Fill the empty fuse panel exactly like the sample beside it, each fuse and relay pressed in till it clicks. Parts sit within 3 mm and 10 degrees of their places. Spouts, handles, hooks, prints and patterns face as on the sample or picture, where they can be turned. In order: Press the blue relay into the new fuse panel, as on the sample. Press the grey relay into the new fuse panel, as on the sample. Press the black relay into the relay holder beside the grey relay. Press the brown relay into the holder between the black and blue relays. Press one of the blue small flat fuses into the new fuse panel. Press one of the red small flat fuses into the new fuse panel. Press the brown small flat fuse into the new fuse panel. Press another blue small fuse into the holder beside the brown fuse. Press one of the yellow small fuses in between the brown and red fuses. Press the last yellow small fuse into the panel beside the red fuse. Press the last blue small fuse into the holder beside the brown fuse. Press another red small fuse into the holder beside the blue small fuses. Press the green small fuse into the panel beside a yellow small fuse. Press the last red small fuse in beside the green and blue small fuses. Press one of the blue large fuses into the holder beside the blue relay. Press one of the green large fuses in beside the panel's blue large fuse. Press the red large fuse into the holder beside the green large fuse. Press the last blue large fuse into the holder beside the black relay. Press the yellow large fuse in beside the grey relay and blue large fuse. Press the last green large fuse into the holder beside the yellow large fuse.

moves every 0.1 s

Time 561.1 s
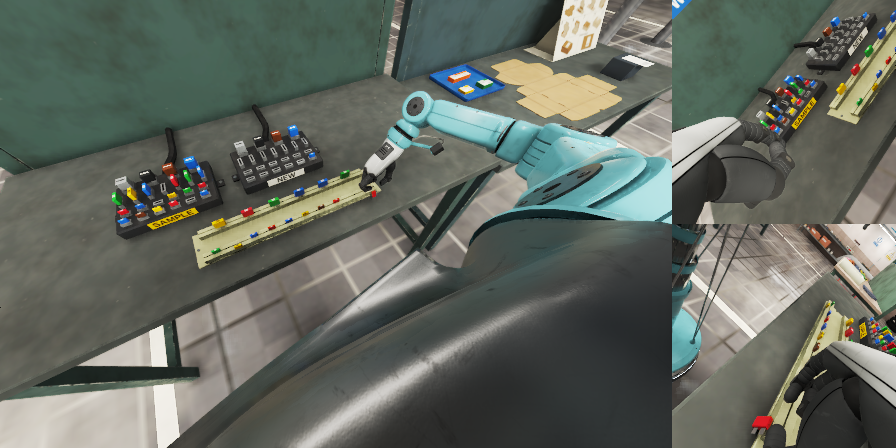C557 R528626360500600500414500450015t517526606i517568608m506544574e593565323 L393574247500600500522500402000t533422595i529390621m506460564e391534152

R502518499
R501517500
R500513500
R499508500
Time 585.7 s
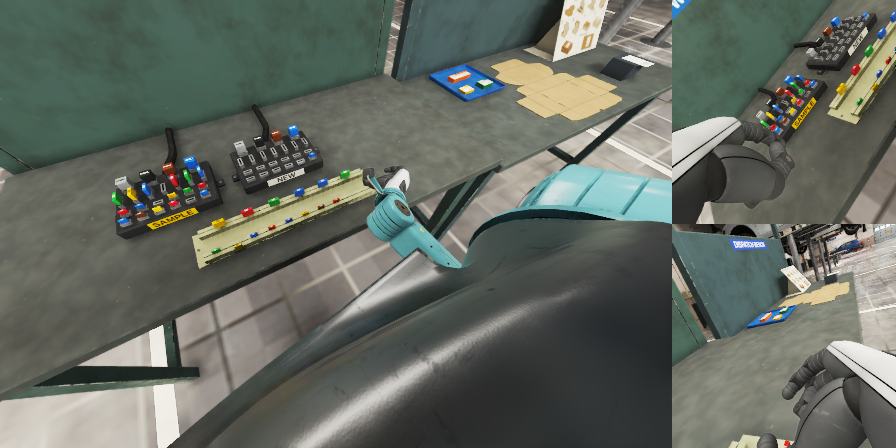C557 R528612361459550576588500547034t518515617i517583622m505545593e575608264 L393574247500600500522500402000t533422595i529390621m506460564e391534152

Rt500474506i505523503m501559533
Rt499484500i505510499m502540514
Rt497493499i503503499m502524500
Rt497496499
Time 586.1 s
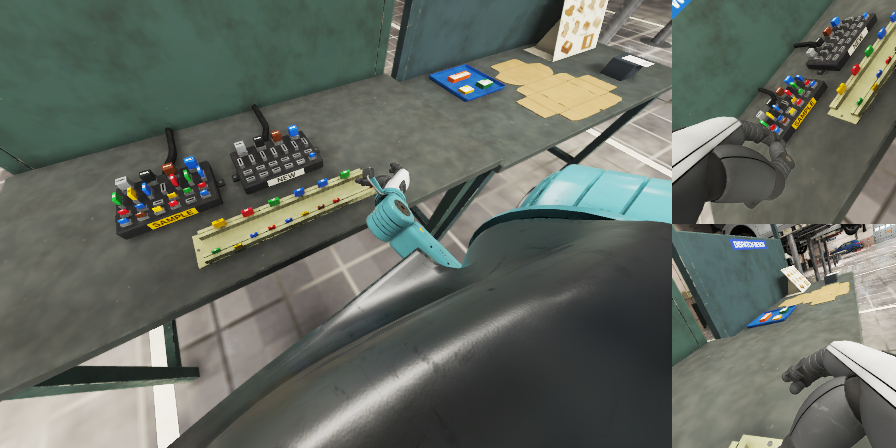C557 R528612361459550576588500547096t517490623i523603625m506600626e575608264 L393574247500600500522500402000t533422595i529390621m506460564e391534152

Rm500506499
hold
hold
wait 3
R501500502496493497500t500508501i500499500m500497500
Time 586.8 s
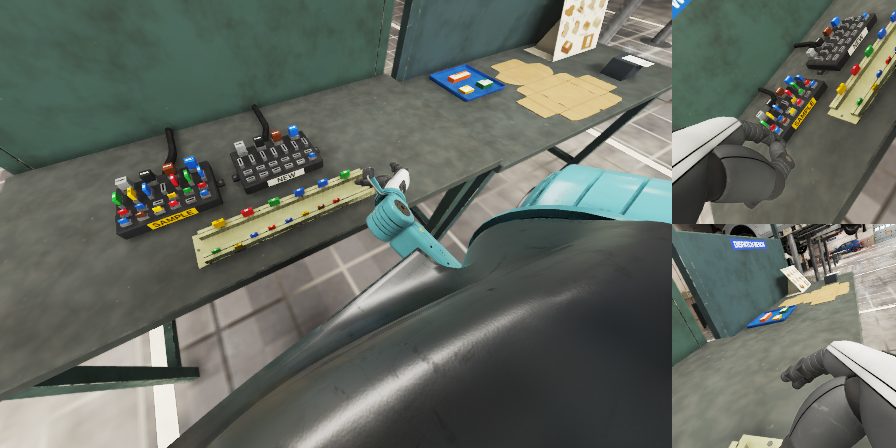C557 R528612361459550576588500547096t515487623i524602625m506606625e575608264 L393574247500600500522500402000t533422595i529390621m506460564e391534152

R502501503493487495500t500513501i500493500m500491500
R502501504492484494500t500516501i500491500m500488500
R502502503492484493500t500514500i500493499m500488500
R501501503492484492500t500513500i500492499m500488500e531481523
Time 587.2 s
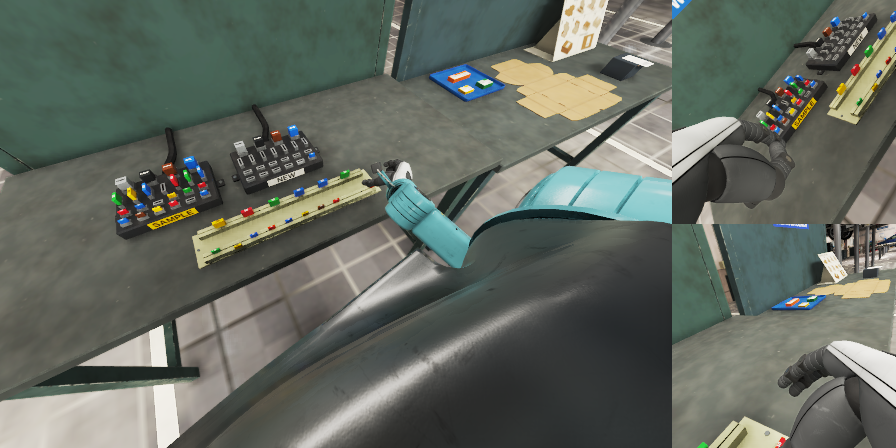C557 R529613362449564558574499567071t515506624i524592626m506593625e587602270 L393574247500600500522500402000t533422595i529390621m506460564e391534152

R501501504492484492500t500513500i500490499m500488500
R502502504493484492500t500513500i500489500m500488500
R501502503494485491500t500511500i500488500m500488500
R501502503495485491500t500509500i500488500m500488500
